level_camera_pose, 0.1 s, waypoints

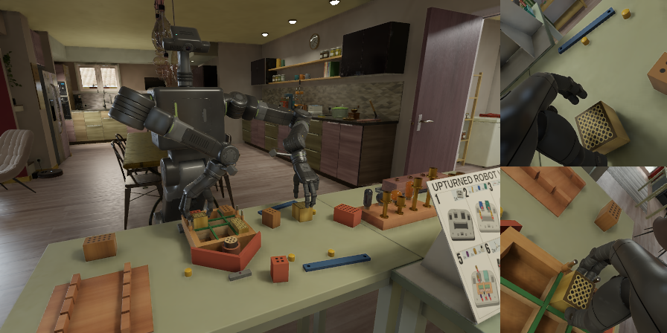R -173 378 800, -2 100 3, -90 -1 -43, 41, tips 16 15 124, 24 71 125, 7 71 125, -10 43 56, -22 42 51. L 193 384 945, 0 100 0, -34 0 94, 80, tips 15 1 125, 24 -95 125, 6 -94 126, -10 -40 66, -22 -39 60. Base. Camera 462, 0 26 97, 100 1 0
R457594450498600503410499457041t500500500i500500500m500500500r500500500l500500500 L548596486500600500466500594080t500500500i500500500m500500500r500500500l500500500 B500500500

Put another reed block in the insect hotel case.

R457597450498600502409499458027t501514498i499493498m500493498l501500500 L548596486500600500466500594081t499501500
